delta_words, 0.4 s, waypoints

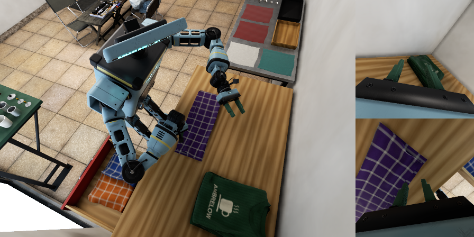R -47 956 439, 0 100 0, -88 0 -47, 34. L 259 770 475, 40 21 -89, -87 -23 -44, 55. Base. Camera 1852, -5 86 51, 100 5 0

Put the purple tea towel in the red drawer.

R down 1 tipaway 0 L right 26 down 75 away 22 tipaway 19 ccw 16 tipleft 12 B500500500
